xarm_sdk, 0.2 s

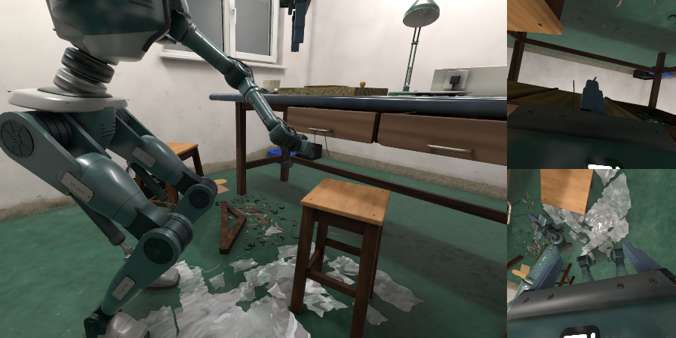R 480 6 885, 0 0 -100, 0 -100 0, 110. L 580 298 532, 62 62 -48, -71 71 1, 0. Camera 439 -648 768, -9 95 -31, 100 10 1
right.set_servo_cartesian([480.2, 5.6, 885.4, 180.0, 0.0, 0.0])
right.set_gripper_position(850)
left.set_servo_cartesian([580.4, 298.4, 532.0, 179.0, 61.3, -135.8])
left.set_gripper_position(0)

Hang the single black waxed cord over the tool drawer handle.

left.set_gripper_position(3)
